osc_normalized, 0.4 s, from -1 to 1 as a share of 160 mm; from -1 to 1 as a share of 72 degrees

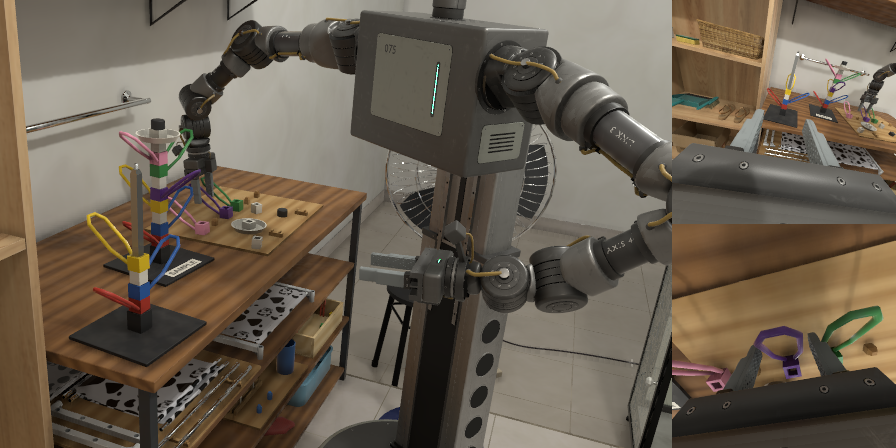R 218 -740 62, -8 11 -99, -80 -60 0, 64. L 380 235 267, 57 -82 -8, -82 -57 0, 54. Base. Camera 1026 981 703, -57 -75 -35, -81 58 8

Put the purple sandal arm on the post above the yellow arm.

[-0.004, -0.001, -0.010, 0.000, 0.000, 0.000, 0.57, 0.000, 0.000, 0.000, 0.000, 0.000, 0.000, 0.02, 0.000, 0.000, 0.000]
